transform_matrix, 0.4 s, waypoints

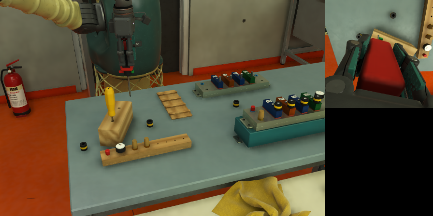R 665 -133 255, 0 1 -100, 94 -35 0, 42. Base. Camera 1681 -320 677, -82 25 -52, 30 95 -2
matrix: 0.352 0.936 -0.002 0.665 0.936 -0.352 0.007 -0.133 0.005 -0.005 -1.000 0.255; gripper: 0.042
base: 0.000 0.000 0.000

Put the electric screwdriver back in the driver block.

matrix: 0.448 0.894 -0.002 0.676 0.894 -0.448 0.002 -0.185 0.001 -0.002 -1.000 0.241; gripper: 0.032
